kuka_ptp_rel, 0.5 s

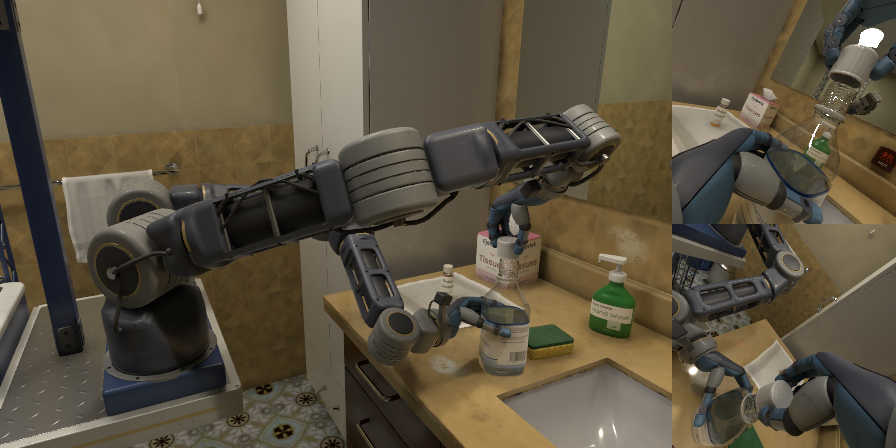R joints 44 69 76 54 -28 89 -87, 771 -230 242, 0 0 -100, -9 100 0, 30, tips 13 17 104, 17 60 106, 4 60 106, -10 53 102. L joints -5 92 63 91 7 -99 19, 771 -227 99, 83 -53 -18, -54 -84 -8, 66, tips 12 4 105, 17 -75 105, 3 -74 105, -10 -73 102. Torso joints 549. Camera 208 -820 519, 37 88 -29, 92 -39 -3

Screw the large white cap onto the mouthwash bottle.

R: PTP_REL {A1 8.14, A2 -2.39, A3 2.37, A4 15.38, A5 -2.30, A6 -14.62, A7 -2.55}
R: GRIP(15.3)
L: GRIP(51.1)
